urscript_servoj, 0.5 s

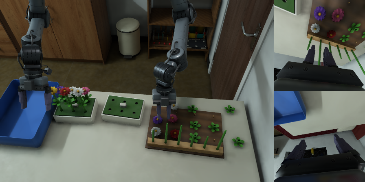R joints -13 19 -13 122 -8 -71 29, 450 -219 1042, 57 0 -82, 0 100 0, 94. L joints -21 19 0 111 -33 -66 50, 370 295 930, 34 3 -94, -11 99 -1, 30. Torso joints 639. Base. Camera 964 294 1787, -64 -12 -76, -12 99 -5
servoj([-0.2278, 0.3254, -0.2215, 2.1209, -0.1357, -1.2356, 0.5124]) # right
rq_move(0) # right
servoj([-0.3589, 0.3376, 0.0063, 1.9419, -0.5820, -1.1511, 0.8660]) # left
rq_move(173) # left
set_torso([0.639])
set_base([0.000, 0.000, 0.0000])

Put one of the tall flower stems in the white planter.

servoj([-0.2272, 0.3247, -0.2209, 2.1204, -0.1365, -1.2359, 0.5122]) # right
servoj([-0.2765, 0.2991, 0.0569, 1.8778, -0.6484, -1.1757, 0.8642]) # left
